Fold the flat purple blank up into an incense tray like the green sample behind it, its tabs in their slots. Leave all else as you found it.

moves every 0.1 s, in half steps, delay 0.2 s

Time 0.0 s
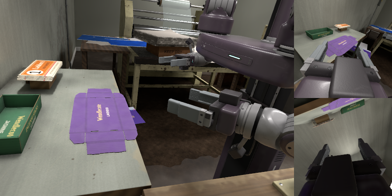C524 R526551472410507457542487410094e588489533 L524545356421507561561502579094e566474310

hold
B503496500
B510486499
B520473497
B527464496
B530459496
B529460496
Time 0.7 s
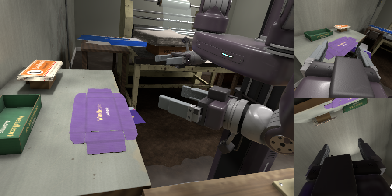C524 R520550478410507457542487410094e583489538 L517545361421506562562502579094e559474315

B525466496
R507496495 B517478497
B507491499
L509498492
hold
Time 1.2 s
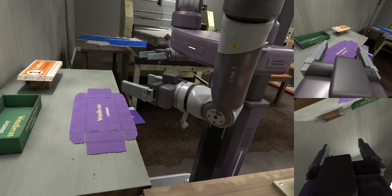C524 R501551494409507458541486410094e566489552 L497545377422507563563502578094e539474329

hold
hold
hold
hold
hold
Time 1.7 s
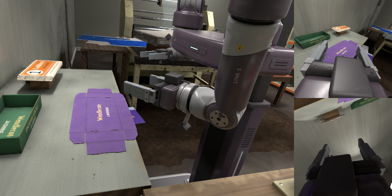C524 R503551493409507458541487410094e566490553 L499545376422507563563502578094e539474329

hold
R494510511526492500496 L493500502499496494496
R489522524550482499492 L485502506500494490492
R484524530557478499500 L481502508500492487500
R481522531557478502495 L482502506500492487488
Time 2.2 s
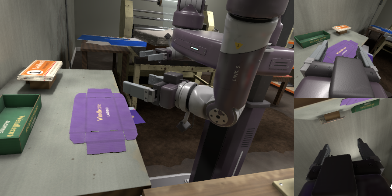C524 R502552494411513456545498410086e563488553 L498545376421509561561500579094e538473330

R479518529556478503500 L483502505499492489500
R479514527556476503496 L486502504499492489496
R475510526556474506500 L485504506498490486500
R470506528554474509496 L484504508500490484495
R467504525553472511500 L485504509500490484500
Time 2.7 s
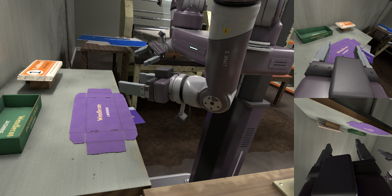C524 R496558503422538450562543435077e542473554 L493546378418519555555494583078e534469335

R464502523553472511496 L487504507498490486495
R461496520551470513500 L485504506498490486500
R459494516550468514495 L485506509500490484495
R456492511549468516500 L485506509500490484500
R454490507549468516496 L488506508500488484495
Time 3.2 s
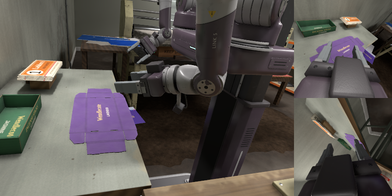C524 R487558509430553453568570478069e525460547 L489547381417530547546488588068e528463342

R452488503549466516500 L489506507500488484500
R451486497546464516496 L492506507500490484495
R449484490545462518500 L492506507497490485500
R448482485544462519495 L494508508497490485495
R449482477544462519500 L494508508500490484500
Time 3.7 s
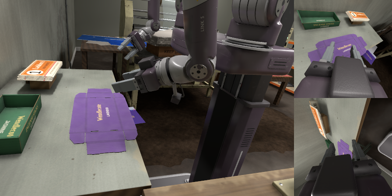C524 R473556510436565458555576534056e510450535 L485549383418543539534482592053e522458352

R450482470544460519495 L494508508500490484495
R452484464541460519500 L495508509500490484500
R455484460539458518495 L498508509500490484495
R459486452539456518500 L501510508500490484500
R459488445538456520495 L501510508498490486495
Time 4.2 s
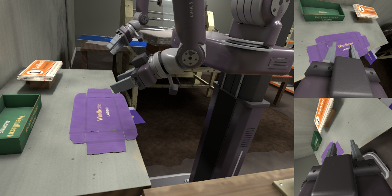C524 R457551502440571463517556581041e500442520 L483552386423556530521478595037e517452363

R464490439536456519500 L499510507498488486500
R472494432538454517495 L501510508500490484495
R477496429536452516500 L503512510498490483500
R484500424533452516494 L505512509498490483495
R492504420533450516500 L507512511500490484500
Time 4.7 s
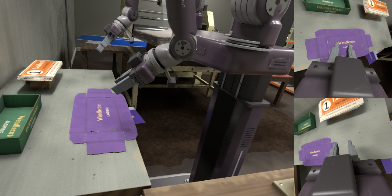C524 R446549486443575465472522593031e493439502 L482556389429567522508477597028e515449373

R498506419533450513495 L505512509498490486495
R506510418531450512500 L507514508498490486500
R516516416531448512494 L508514509500490484495
R523520416531448512500 L508512509500490484500
R530520417530448511496 L508512509498490486497
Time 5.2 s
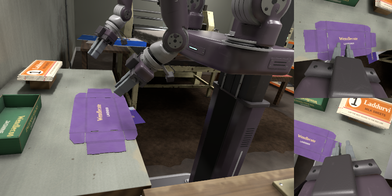C524 R444551466450579464434492575020e490439484 L483559391437576515496478597018e513446382

R538522420529446508500 L508514509498490486500
R544524425528444507497 L508512509498490486500
R552526429526446506500 L511512509498492486500
R555526434525446507495 L511514509500492487491
R552524444523452506500 L511512509500492487500
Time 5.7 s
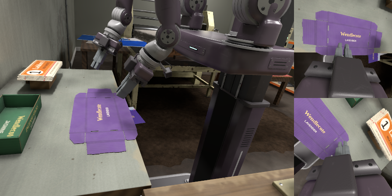C524 R453559441462586466408468522004e492442467 L485564394448585508483480596009e512445389

R543520455518460504500 L511510509500492487500
R525510474509476502500 L508506506499494492500
R511502493
R503498500500500500500
R502498501
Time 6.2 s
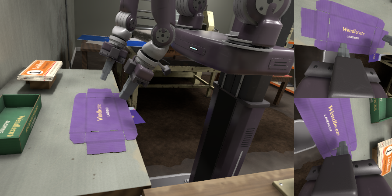C524 R464564429470590469408464484000e497445455 L487567396457590505474483595000e512445394

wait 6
L503498500
hold
hold
R500514484492498494500 L513512516503504502500
R495532465486496486500 L525528533506506502500
R492546453481494479500 L534540545508508503500
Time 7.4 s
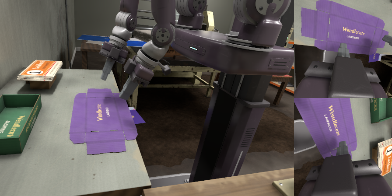C524 R464564429470590469408464485000e497445455 L487566396457590505474483595000e512445394

R491552447477494477500 L539548554511510506500
R493554451477494477500 L544552558512510507500
R498550460481494482500 L545554556511510506500
R503542474487496490500 L530560546509510505500
R502532484 L512562533508508503500
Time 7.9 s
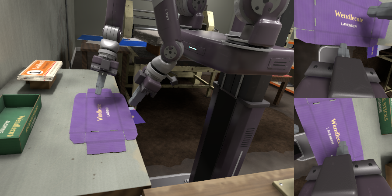C524 R461577416488587452403479485000e483459451 L496578408454587515483475595000e509460404

R502524491 L497550513506504502500
R502518494 L487536500
R501512496 L490518497
R502508497
hold
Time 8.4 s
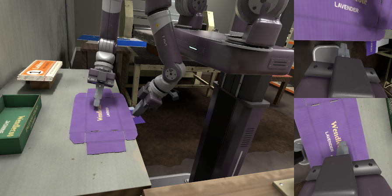C524 R461586412493585447403482484000e479469449 L497593416452585522488469594000e507477409

hold
hold
hold
hold
R503508500 L494496498
R503510500 L490492497
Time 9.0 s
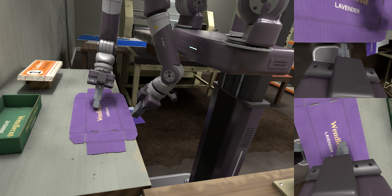C524 R461586412493585447403482484000e479470449 L497593415452585522488469594000e507478409

R503512500 L491484495500500497500
L492476497501500496500
L490470497504500488500
R504512498 L482464496506500482500
L474462494509498476500
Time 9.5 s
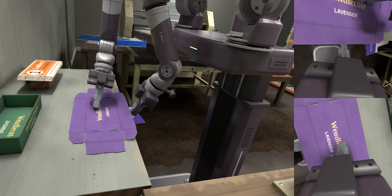C524 R461586412492584447403481485000e479470449 L495590415455587523488469594000e506474407

L468464495510498472500
L462470493510500472500
L459478488508500471500
L456488485507500472500
L457496484506500474500
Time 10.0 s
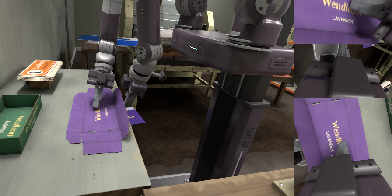C524 R460586412492584447403481485000e479470449 L489581414479593530479465591000e503459397

L464506484502500484500
L472512488
R507512498501500498500 L479512494
L482506496
L479480494
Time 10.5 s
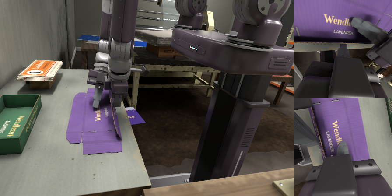C524 R460586412492584447403481485000e479470449 L480582410494594534474466591000e496459390

L469454491500500503500
L448460485499498504500
R507510498 L425480479499498504500
R507502498 L413496474
R510494500 L411504473499500504500
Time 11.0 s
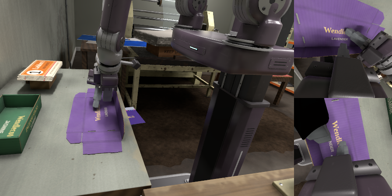C524 R460586412492584447403481485000e479470449 L470575408492594533474466590000e497455389

R525484504 L411506473499498504500
R538480510 L415506476499498504500
R535490510 L425518479
R525504507 L438530482498498503500
R515510504 L460538489
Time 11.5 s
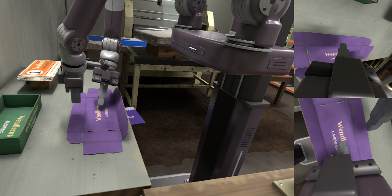C524 R466583413492585447403482485000e481467449 L446577401489594533475466590000e493464384

R507512501 L482540496500500503500
R503512500 L497534500
R503510500 L503526502
L503518502
L502514501
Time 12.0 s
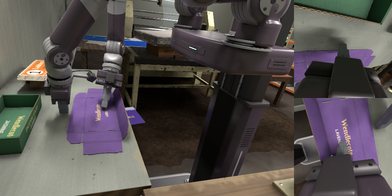C524 R468586414493585447403482485000e481469448 L438586398489594532475466591000e490478383

hold
hold
hold
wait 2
R502512501 L503504505500502500500
R502516501 L508502509499504502500
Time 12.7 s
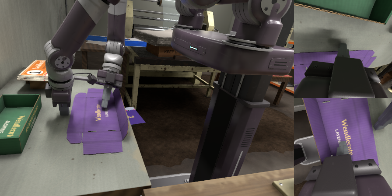C524 R468586414492585447403482485000e481469448 L439588399489594532475466590000e490481383

R502518501 L515502510500504500500
L517502508
L512502504
hold
hold
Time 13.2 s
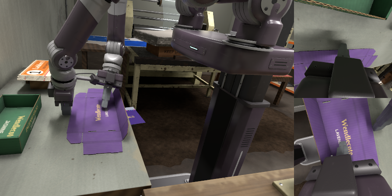C524 R468586414492584447403482485000e481469449 L440588400488594532477466591000e490480383

R502516501
L511502506
R502514501
L511500506
L511496506
L511494506
L511494506
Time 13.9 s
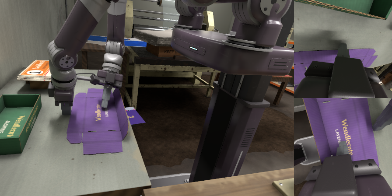C524 R468586414493584447403482485000e481469449 L440588400488594532477466591000e490479383

L513492506
L515488507
L515486507
L515484507
L517484508
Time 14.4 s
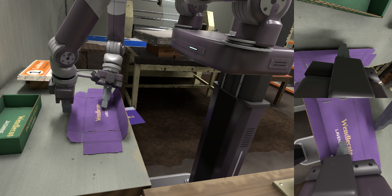C524 R468586414493584447403482485000e481469449 L441585400488594532477466591000e490476384

L519484508
L519486508
hold
L512500507
L511502506
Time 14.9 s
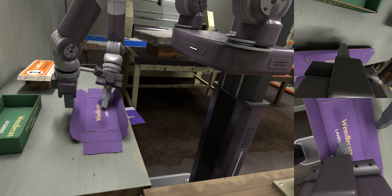C524 R468586414492584447403482485000e481469449 L443581400488594532477466591000e491471384

hold
L506506505
L494516501
L483528499
L486532499501500498500
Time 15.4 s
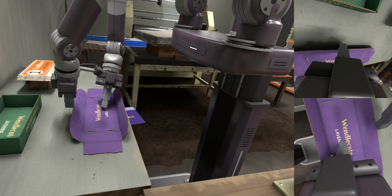C524 R468586414492584447403482485000e481469449 L442581400488594532477466591000e491471384

L493528499
L506516502
L516504505
L522490507
L529478508
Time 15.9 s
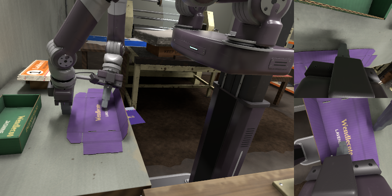C524 R468586414492584447403482485000e481469449 L440587400488594532477466591000e490479383

L534472509
R500514497 L540476511
L531476509
L537484509
L539492508
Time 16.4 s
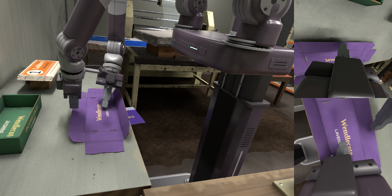C524 R468586414492584447403482485000e481469449 L447581402488594532477466591000e491470384

L538500510
L532506508
L526510506
L519512505
L516508502
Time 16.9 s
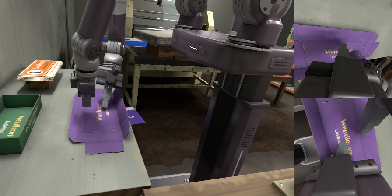C524 R468586414493585447403482485000e481469448 L456581404489594532477466591000e493464386

L514478498501500506500
L517452491503498510500
L529466470503494512500
R498510499 L538496449503494515500
R498492506 L538520439503494515500
